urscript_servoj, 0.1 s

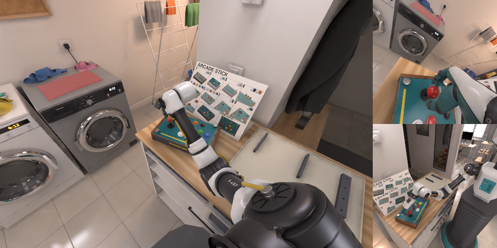R joints 32 20 98 16 -91 6, 563 -347 112, 0 -1 -100, 100 -7 0, 42, tips 15 18 124, 24 76 126, 7 75 126, -10 40 65, -22 39 58. Torso joints 364. Base. Head -38 42. Camera 71 -55 611, 57 -45 -69, -61 -79 2
servoj([0.5547, 0.3421, 1.7135, 0.2880, -1.5915, 0.0981])
rq_move(143)
set_thumb([0.015, 0.018, 0.124])
set_index([0.024, 0.076, 0.126])
set_middle([0.007, 0.075, 0.126])
set_ring([-0.010, 0.040, 0.065])
set_little([-0.022, 0.039, 0.058])
set_torso([0.364])
set_base([0.000, 0.000, 0.0000])
set_head([-0.6618, 0.7331])

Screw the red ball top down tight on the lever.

servoj([0.6004, 0.4811, 1.6302, 0.7224, -1.5886, -0.2995])
set_ring([-0.010, 0.040, 0.066])
set_little([-0.021, 0.039, 0.059])
set_base([0.000, 0.000, 0.0002])
